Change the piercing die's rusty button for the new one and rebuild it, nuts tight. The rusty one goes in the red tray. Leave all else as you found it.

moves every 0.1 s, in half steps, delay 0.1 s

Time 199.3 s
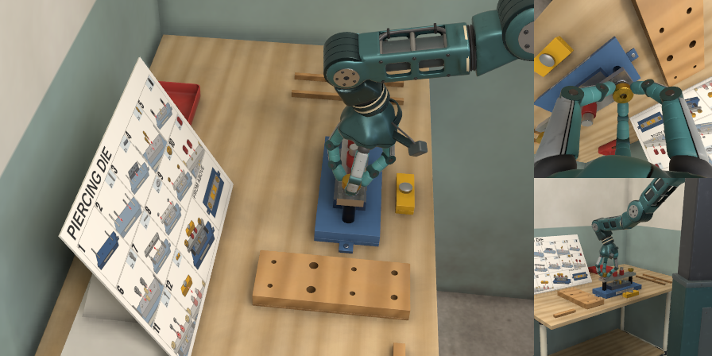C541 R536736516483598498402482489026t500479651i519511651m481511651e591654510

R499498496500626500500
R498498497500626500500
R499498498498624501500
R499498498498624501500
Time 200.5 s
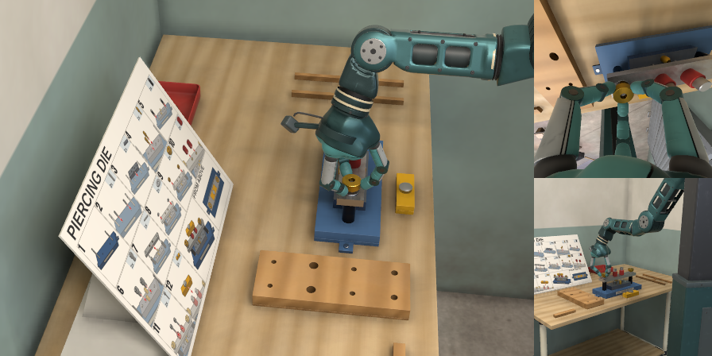C541 R535736516515598509582482555028t500478651i519511651m481511652e606667510

R504496495500436500500t500498500i501501500m499501500
R504496495500386500500t500498500i501501500m498501500
R502498496500374500500t500494500i504503500m494503500
R500498497500374500500i506503500m494503500
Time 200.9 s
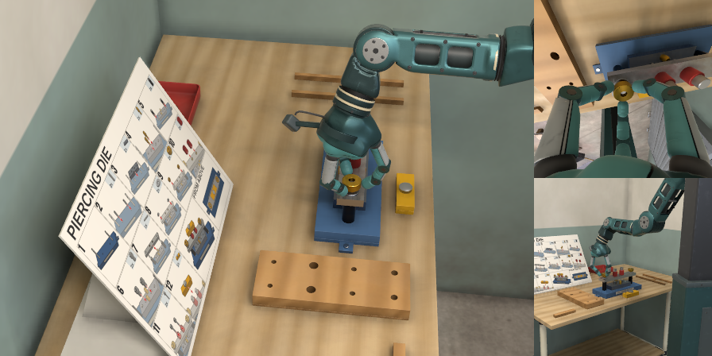C541 R536735516509598515551482584033t500475651i522513652m479512652e603665512

R502498499499376498500t500495501m495503501
R503500500499376498500
R503500500499376498500t500498501i501501501
R503498500500376500500
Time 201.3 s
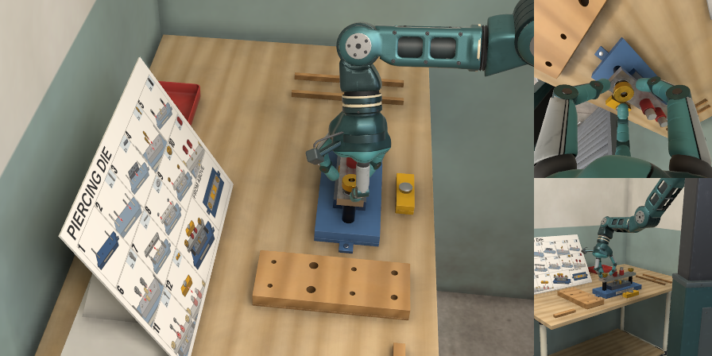C541 R536735516494598517466482593045t500469652i527516652m473515652e596659512

R501498502500376500500
R501500502500376500500
R498500501502376499500
R500500500502376499500
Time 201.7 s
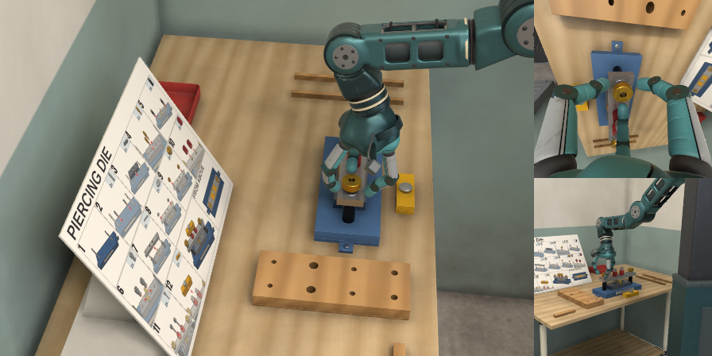C541 R536735516482598504404482521046t500469653i528516653m473515653e592655511

R498498501502376499500
R500500500500374500500
R498500501500374500500
R500500500502376499500
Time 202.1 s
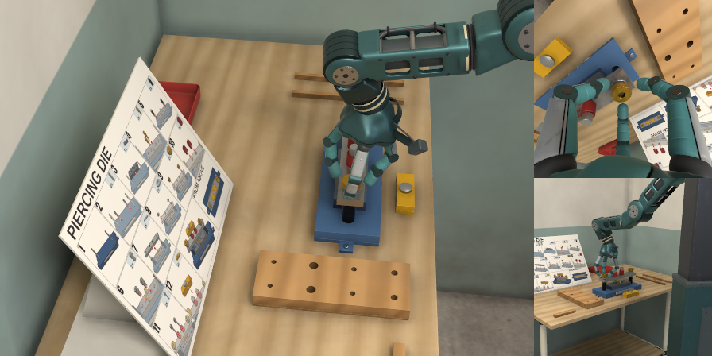C541 R535735516485598490417482447046t500469653i528516653m473515653e593657508

R500500500502376499500
R500500500501376502500
R498500501501376502500
R498502501500376500500
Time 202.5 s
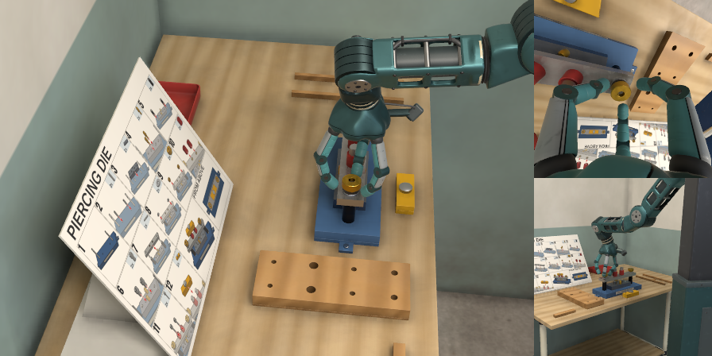C541 R535735516500598482500482402046t500469653i528516653m473515653e600663506

R498502501500374500500t500503500i497498500m503498500
R498504501501376502500t500509500i492496500m508496500
R498504501500384503500t500512500i489494500m510494500
R500502503501426502500t500503499i496498499m504498499
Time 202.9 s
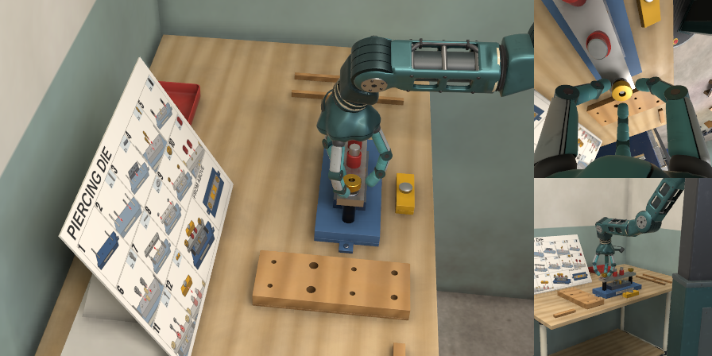C541 R535735516513598488569482430036t500474653i523513653m478513653e606667507

R501502502501470502500t500506497i491495496m509495496
Rt500511494i485491491m515491491
Rt500510496i487493493m513492493
Ri488493494
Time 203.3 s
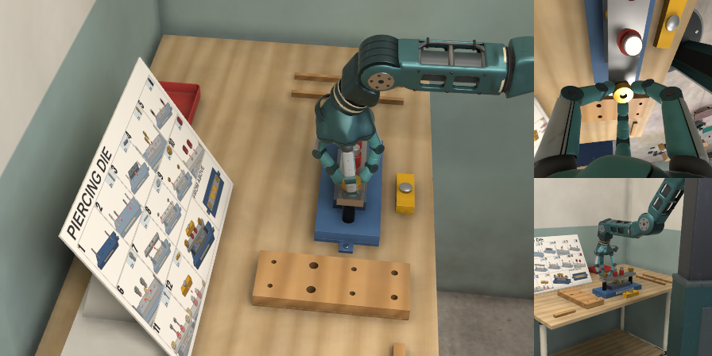C541 R535736516514599491583483447027t500478651i519511651m482511651e607668507

Rt500508497m512493494
R503498500499528498500
R503498500499574498500
R503498500499610498500
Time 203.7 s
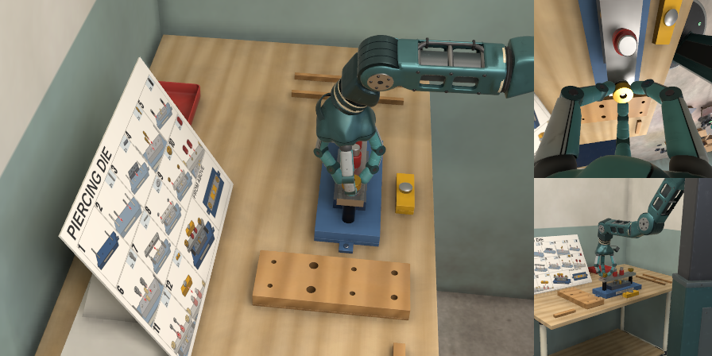C541 R535736516511598486562482423027t500478651i519511651m481511651e606667507

R504498499500624500500t500510496i487492493m514492493
R504498499500626500500t500512495i485491492m516491492
R504498499500626500500t500513494i483490491m518489490
R503498498500626497500m518489490
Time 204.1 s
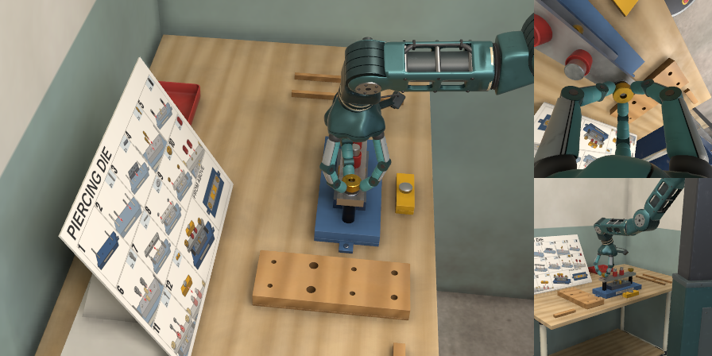C541 R535736516497598482489482402027t500478651i519511651m482511651e600663506

R503498498500626497500
R502498496499624498500
R502498496499624498500
R502498496499624498500
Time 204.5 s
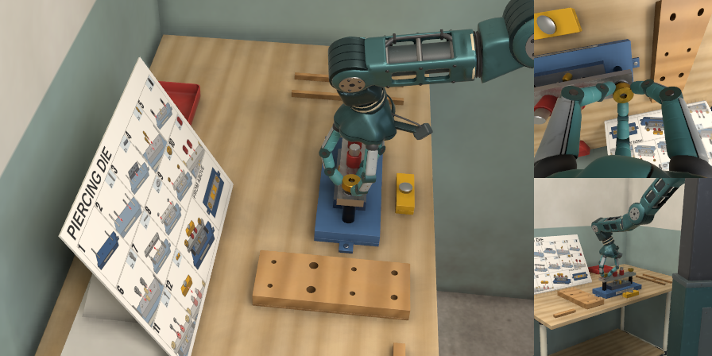C541 R536736516485598491417482447026t500479651i519511651m482511651e593656508

R502498496500626500500
R499498496498624501500
R499498496498624501500
R498498497498624501500
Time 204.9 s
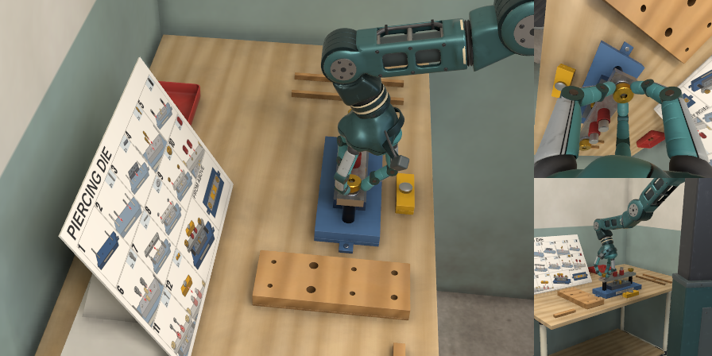C541 R536736516483598506407482532026t500479651i519511651m481511651e591655511

R498498497498624501500
R498498497498624501500
R497498500498626501500
R497498500498624501500
